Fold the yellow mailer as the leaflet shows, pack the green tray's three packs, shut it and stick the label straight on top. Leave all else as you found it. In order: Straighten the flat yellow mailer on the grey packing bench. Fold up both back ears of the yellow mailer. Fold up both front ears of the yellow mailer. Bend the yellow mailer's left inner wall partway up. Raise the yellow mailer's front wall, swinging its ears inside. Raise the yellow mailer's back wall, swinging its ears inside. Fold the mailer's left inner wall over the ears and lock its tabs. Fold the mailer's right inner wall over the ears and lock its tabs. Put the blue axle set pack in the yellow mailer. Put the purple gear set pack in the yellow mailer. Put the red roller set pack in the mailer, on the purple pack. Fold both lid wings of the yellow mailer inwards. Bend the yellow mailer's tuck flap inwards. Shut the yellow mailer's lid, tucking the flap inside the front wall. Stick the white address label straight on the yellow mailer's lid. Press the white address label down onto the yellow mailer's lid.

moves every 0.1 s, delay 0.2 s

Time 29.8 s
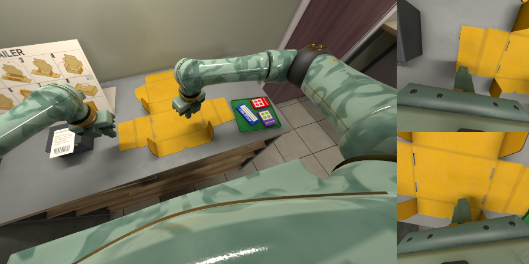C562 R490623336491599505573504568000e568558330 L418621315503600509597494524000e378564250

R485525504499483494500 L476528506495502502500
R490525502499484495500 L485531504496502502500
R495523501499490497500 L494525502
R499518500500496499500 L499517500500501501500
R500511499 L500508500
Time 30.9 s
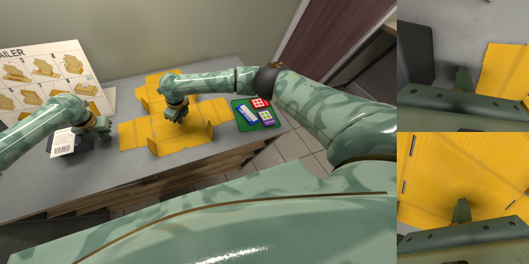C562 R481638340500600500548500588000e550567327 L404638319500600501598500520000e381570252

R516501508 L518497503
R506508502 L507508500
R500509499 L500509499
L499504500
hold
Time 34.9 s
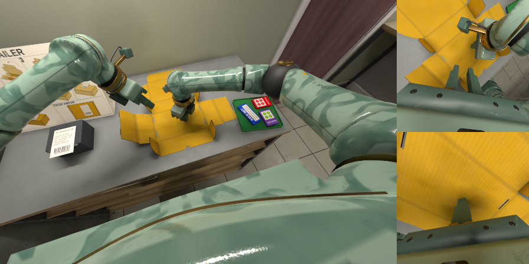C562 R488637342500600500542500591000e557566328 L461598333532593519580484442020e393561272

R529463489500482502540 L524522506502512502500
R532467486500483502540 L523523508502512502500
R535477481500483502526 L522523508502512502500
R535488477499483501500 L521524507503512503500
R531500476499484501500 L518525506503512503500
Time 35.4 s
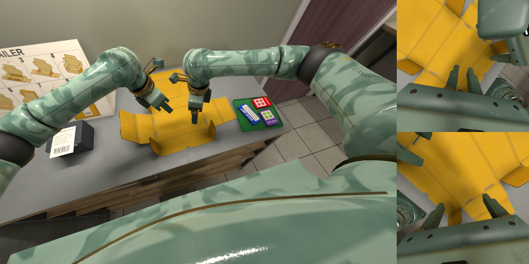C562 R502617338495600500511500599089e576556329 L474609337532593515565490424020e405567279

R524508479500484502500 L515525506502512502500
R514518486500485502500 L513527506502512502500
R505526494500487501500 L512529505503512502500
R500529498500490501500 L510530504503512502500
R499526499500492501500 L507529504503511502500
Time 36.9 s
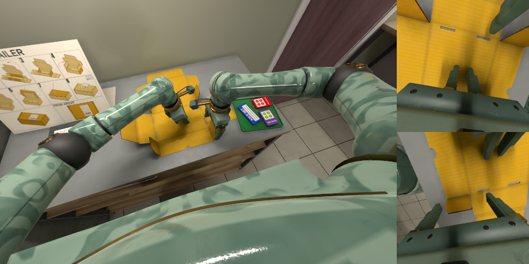C562 R515628328490599497469500595104e592563321 L488637343529595510531501405020e425579282

R494483521
R493486523501501500495
R492489524
R491492525502500501488
R491497524
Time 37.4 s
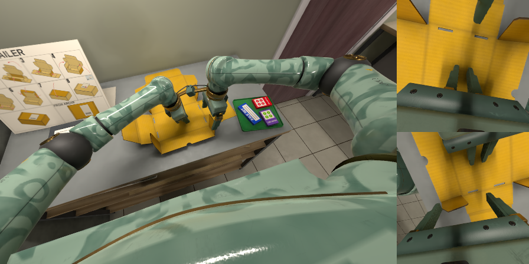C562 R513622337490599496469501595101e588560325 L488637344530595511531501405019e425579283

R491502522502500501488
R492508520
R494513516504500500500 L500506498
R498515511 L496488495
L491466492
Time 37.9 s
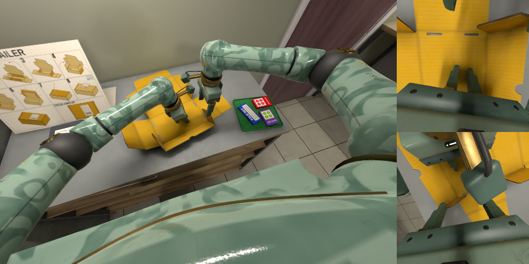C562 R508618347490599495469501595080e582558328 L488637344530595511531501405019e425579283

R502515504504501501500 L490450488
R502515503 L493451481
L500460471
L506472463499500501524
L510494466
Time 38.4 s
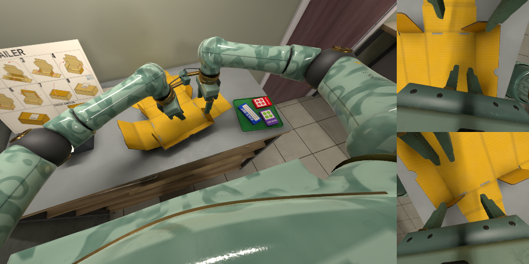C562 R507618349490599495469501595079e580558328 L484619337530595511531501405020e415572283

L512517478
L512536495e512524492
L511545508499500500492
L509542511502500500500
L507534508505500501486
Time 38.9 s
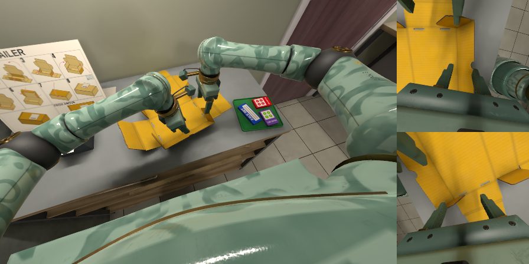C562 R507618349490599496469501595079e580558329 L489620324529595510532501405044e413575280

L504526504
R499496501503500501525 L501517501502500501478
R498484510 L500510500
R496475523500500500500
R492482535
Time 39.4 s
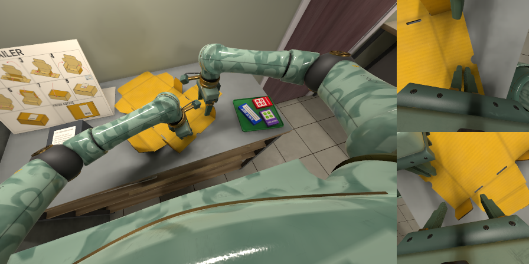C562 R507622349490599498469498595084e581560327 L493637327528595514531505405000e419583277

R488495541
R488504541499500500500
R489509537
R493517523
R497524508
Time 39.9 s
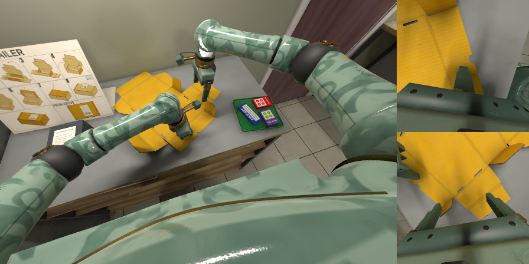C562 R503615367490599497469500595104e569556331 L493637327528595515531505405000e419583277

R500528502
R500526500
R501516496500500500500
R503504491
R505492487
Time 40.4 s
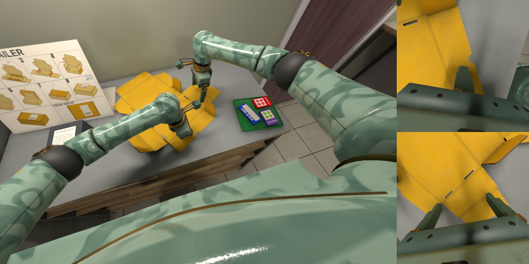C562 R501627373490599497469500595104e561562329 L493637327528595515531505405000e419583277

R505485484
R506484482
R506486480499500500496
R506489479
R506493478499500499489
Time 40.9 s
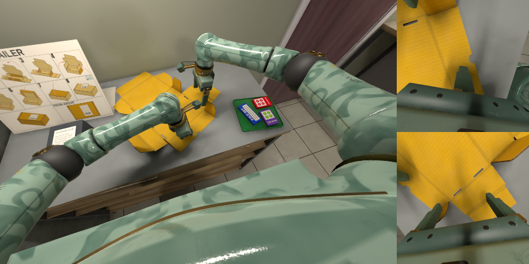C562 R503624366490599497469499595104e570561329 L493637327528595515531505405000e419583277

R505498479498500499500
R503502480498500500487
R503505483498500500500
R502506487498500499491
R501506492
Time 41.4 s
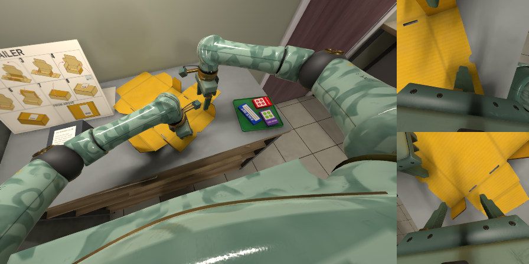C562 R506621354490599496469501595076e577560328 L493637327528595515531505405000e419583277

R501504496500500500495
R501502499
R499502500
hold
hold
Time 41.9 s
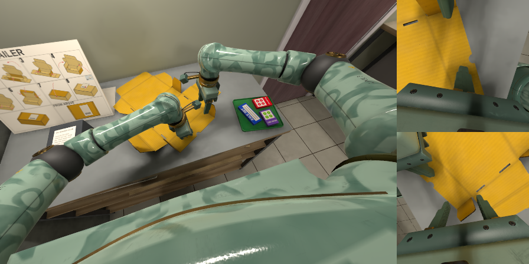C562 R507623350491599495470502595062e579561327 L493637327528595515531505405000e419583277

hold
R500477501
R500459498500500500540 L498504501500499500540
R500468483501500500540 L494491508500493499540
R500488467500500500536 L491479517499486498540
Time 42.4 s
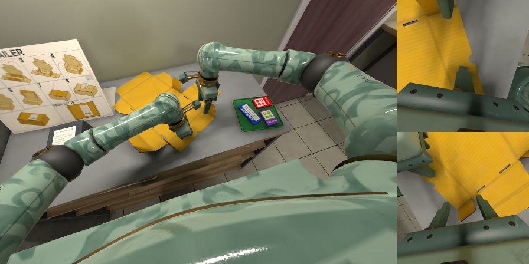C562 R507620350491599495470502595062e579559328 L493637327528595515531505405000e419583277

R501496459500500500500 L489478530500482497532
R501498458 L489487538500482497500
R501499458500500500500 L489495543500483497500
R500499461 L488501545500482497500
R500499476500500500500 L489507543501482497500
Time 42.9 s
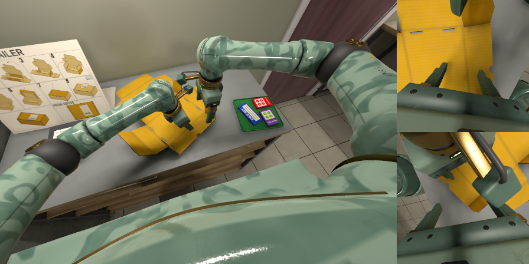C562 R507611334490599496470500595104e584554328 L488630339528594520553503415072e419579280

R500499490 L490512540501483498500
L494517524501490499500
L498519507
L499513493501506500500
L499506485500514500500
